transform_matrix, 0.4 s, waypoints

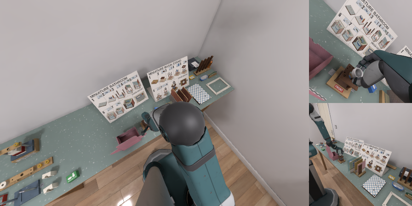R 37 477 125, 0 0 -100, -1 100 0, 29, tips 15 24 124, 24 68 126, 6 68 125. Base. Head 61 62. Camera -29 229 900, 22 40 -89, 87 -49 0
matrix: -1.000 -0.013 -0.003 0.037 -0.013 1.000 0.000 0.477 0.003 0.000 -1.000 0.125; gripper: 0.029; thumb: 0.015 0.024 0.124; index: 0.024 0.068 0.126; middle: 0.006 0.068 0.125
base: 0.000 0.000 0.000
head: 1.064 1.090

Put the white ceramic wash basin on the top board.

matrix: -1.000 -0.022 0.001 0.036 -0.022 1.000 0.006 0.479 -0.001 0.006 -1.000 0.111; gripper: 0.014; thumb: 0.016 0.033 0.122; index: 0.024 0.063 0.124; middle: 0.006 0.065 0.124
base: -0.001 0.000 0.001
